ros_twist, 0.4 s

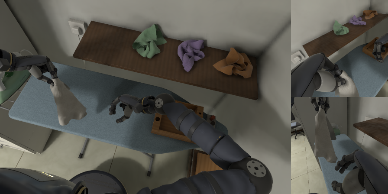R 392 -121 1111, -46 44 -77, 68 73 0, 25, tips 15 26 124, 23 67 126, 7 67 125, -10 41 66, -22 39 59. L 427 113 1217, -16 -42 -90, -93 37 -1, 0, tips 15 -42 125, 23 -50 126, 6 -47 124, -10 -43 56, -22 -41 51. Base. Camera 120 -253 1833, 47 5 -88, 22 -97 7

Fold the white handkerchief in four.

right_twist: {linear: {x: -0.002, y: 0.011, z: -0.046}, angular: {x: 0.23, y: 0.19, z: -0.59}}
right_gripper: {position: 0.026}
right_thumb: {thumb_x: 0.000, thumb_y: 0.000, thumb_z: 0.000}
right_index: {index_x: 0.000, index_y: 0.000, index_z: 0.000}
right_middle: {middle_x: 0.000, middle_y: 0.000, middle_z: 0.000}
right_ring: {ring_x: 0.000, ring_y: 0.000, ring_z: 0.000}
right_little: {little_x: 0.000, little_y: 0.000, little_z: 0.000}
left_twist: {linear: {x: 0.007, y: -0.003, z: 0.057}, angular: {x: 0.17, y: -0.06, z: 0.05}}
left_gripper: {position: 0.000}
left_thumb: {thumb_x: 0.000, thumb_y: 0.000, thumb_z: 0.000}
left_index: {index_x: 0.000, index_y: 0.000, index_z: 0.000}
left_middle: {middle_x: 0.000, middle_y: 0.000, middle_z: 0.000}
left_ring: {ring_x: 0.000, ring_y: 0.000, ring_z: 0.000}
left_little: {little_x: 0.000, little_y: 0.000, little_z: 0.000}
cmd_vel: {linear: {x: 0.000, y: 0.000}, angular: {z: 0.000}}
